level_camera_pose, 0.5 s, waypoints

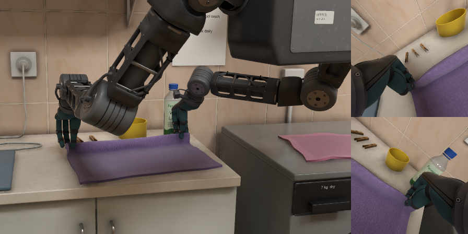R 24 422 1602, -1 100 2, -42 -2 91, 1, tips 14 36 125, 21 52 126, 1 52 126, -13 47 122. L -308 423 1459, 0 100 1, 43 1 -90, 0, tips 16 -33 124, 21 -47 125, 5 -45 125, -13 -47 122. Base. Camera 463, 1 22 98, 100 -3 0
R506605650499600502458498591001t500500500i500500500m500500500r500500500 L423606615500600501543501410000t500500500i500500500m500500500r500500500 B500500500

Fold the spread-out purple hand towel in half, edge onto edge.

R514593633494599514458485590000t508544475i498475487m505485491 L431593595494599513542514410000t505461480i496523487m500510493r500499500 B500500499
